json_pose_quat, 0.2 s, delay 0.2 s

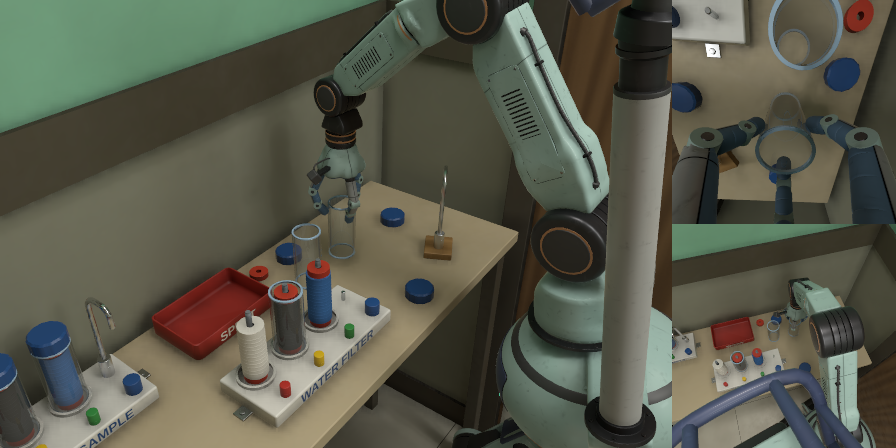R 412 -176 950, 0 0 -100, 69 -73 0, 52, tips 0 -32 147, 30 18 147, -31 18 146. Base. Camera 66 868 1619, 27 -80 -54, -95 -31 -2
{"arm": {"position": [0.412, -0.176, 0.950], "rotation": [0.001, -0.929, -0.370, -0.001], "gripper": 0.052, "thumb": [0.000, -0.032, 0.147], "index": [0.030, 0.018, 0.147], "middle": [-0.031, 0.018, 0.146]}, "base": [0.000, 0.000, 0.000]}

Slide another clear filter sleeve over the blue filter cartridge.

{"arm": {"position": [0.410, -0.164, 1.038], "rotation": [-0.001, -0.929, -0.370, 0.002], "gripper": 0.036, "thumb": [0.000, -0.015, 0.140], "index": [0.010, 0.006, 0.138], "middle": [-0.012, 0.006, 0.139]}}
